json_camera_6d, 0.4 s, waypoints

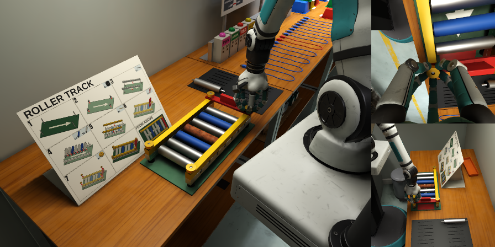R 229 -60 986, 1 78 63, 16 -62 77, 23, tips 0 -20 147, 20 -6 147, 11 15 147, -11 15 147, -19 -5 147. Base. Camera 662, -1 -78 -63
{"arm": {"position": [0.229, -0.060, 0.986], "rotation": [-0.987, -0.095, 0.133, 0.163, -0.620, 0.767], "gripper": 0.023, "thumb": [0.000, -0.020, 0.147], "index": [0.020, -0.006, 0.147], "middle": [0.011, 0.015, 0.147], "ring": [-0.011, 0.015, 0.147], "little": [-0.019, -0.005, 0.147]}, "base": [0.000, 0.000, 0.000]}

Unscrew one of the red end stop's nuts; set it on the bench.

{"arm": {"position": [0.229, -0.059, 0.986], "rotation": [-0.760, 0.413, -0.503, -0.650, -0.471, 0.596], "gripper": 0.008, "thumb": [0.000, -0.008, 0.140], "index": [0.003, -0.003, 0.139], "middle": [0.001, 0.002, 0.137], "ring": [-0.002, 0.004, 0.139], "little": [-0.003, -0.001, 0.139]}, "base": [0.000, 0.001, 0.001]}
